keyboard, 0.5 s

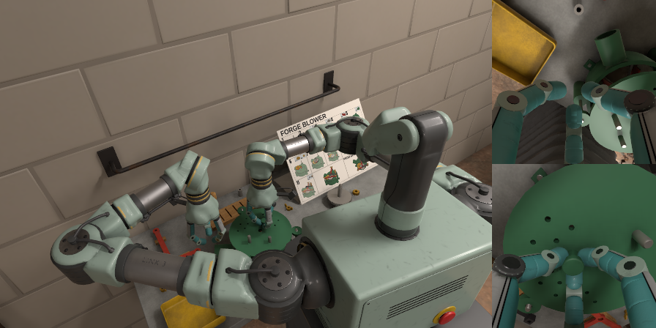R -17 736 692, -3 100 -5, -64 -6 -77, 10, tips 0 -15 145, 11 7 146, -10 6 145. L -171 678 595, 0 100 0, -11 0 99, 19, tips 0 17 146, 15 -9 147, -15 -9 146. Base. Camera 876, -6 59 81, 100 10 0

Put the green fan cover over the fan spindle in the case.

R> f32 x10 index 1 -1 0 middle -1 0 0
